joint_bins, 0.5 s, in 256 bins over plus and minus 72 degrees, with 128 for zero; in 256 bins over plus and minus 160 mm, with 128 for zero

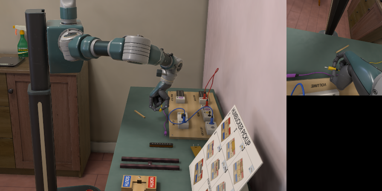R joints 103 53 -121 105 109 -75 -89, 438 -225 48, 18 -35 -92, -69 62 -37, 0, tips 17 35 107, 23 54 108, 7 45 62, -10 43 56, -22 42 51. Torso joints 643. Base. Camera 1 -1805 713, 20 92 -34, 98 -21 2

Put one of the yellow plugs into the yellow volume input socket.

135 142 126 143 105 151 155 1 128 128 128 128 128 128 128 128 128 128 128 128 128 128 128 128 128 128 128
